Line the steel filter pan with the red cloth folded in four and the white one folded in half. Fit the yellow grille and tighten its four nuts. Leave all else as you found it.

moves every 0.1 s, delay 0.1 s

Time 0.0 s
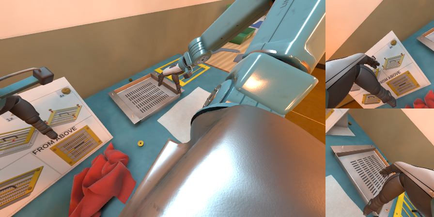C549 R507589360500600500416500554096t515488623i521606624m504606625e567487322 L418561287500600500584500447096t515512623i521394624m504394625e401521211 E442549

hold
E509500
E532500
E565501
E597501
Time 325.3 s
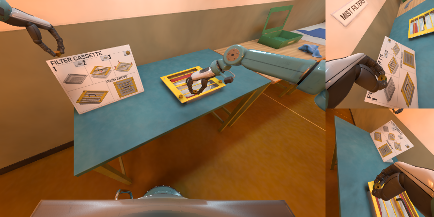C550 R541594356500600500409500541016t515529624i524559625m506562625e600538287 L390546364500600500472500404016t515471624i524441625m506438625e378529277 E500550

B538440533
B539440534
B539439534
B539439534
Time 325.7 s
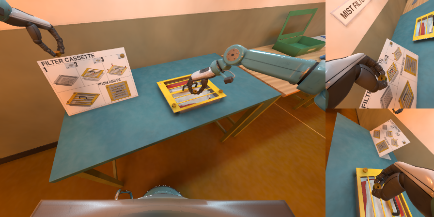C550 R540594356500600500409500541016t515529624i524559625m506562625e600538286 L390546364500600500472500404016t515471624i524441625m506438625e378529277 E500550

Li498510496m500506498 B538439533
B538440533
B537441533
B536443532
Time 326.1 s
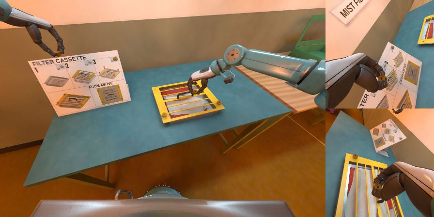C550 R540594356500600500409500541016t515529624i524559625m506562625e600538286 L390546364500600500472500404016t514471624i523441625m506438625e378529277 E500550

B535444531
B534446530
B532448528
Rt500516495 B531451527
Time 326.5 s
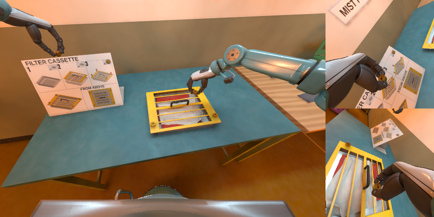C550 R540594356500600500409500541016t515529624i524559625m506562625e600538287 L390546364500600500472500404016t514471624i523441625m506438625e378529277 E500550

B529453526
B527456524
B525460522
B522464520
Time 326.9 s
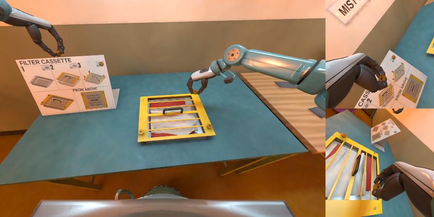C550 R540594356500600500409500541016t514529624i524558625m506562625e600538287 L390546364500600500472500404016t514471624i523441625m506438625e379529277 E500550

B520467518
B518471516
B515475514
B512480511
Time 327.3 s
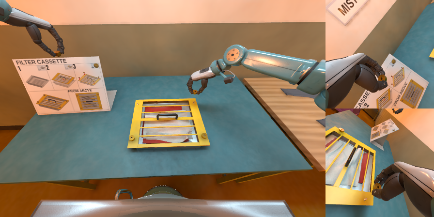C550 R540594356500600500409500541016t514529624i524558625m506562625e601538288 L390546364500600500472500404016t514471624i523441625m506438625e379529277 E500550

B510484509
B507488506
B504493504
Lt504485496i499509497
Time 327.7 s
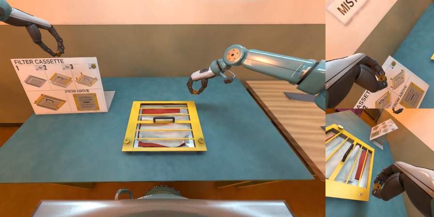C550 R540594356500600500409500541016t514529624i524558625m506562625e602538289 L390546364500600500472500404016t514471624i523441625m506438625e380529277 E500550

hold
hold
hold
hold
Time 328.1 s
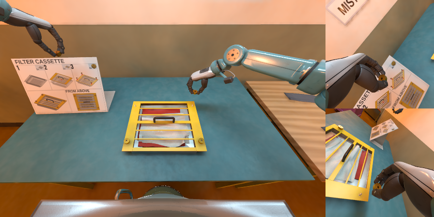C550 R541594356500600500409500541016t514529624i524558625m506562625e602538290 L391546364500600500472500404016t515471624i524441625m506438625e381529278 E500550

R500500500500499500500 L505502499500498500500
R500501499500498500500 L511505498500496500500
R500502498500496500500 L522509496500492500500
R501503498500493500500 L532513495500489500500
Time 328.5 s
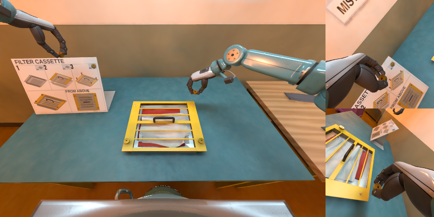C550 R541594356500600500408500539016t514529624i524558625m506562625e602538290 L394548364500600500476500403016t515471624i524441625m506438625e380530277 E500550

R501504498500492500500 L540516493500486500500
R501504498500491500500 L545518492500484500500
R501504497500491500500 L548519492500484500500t501484496
R501504497500490500500 L548519493500484499500
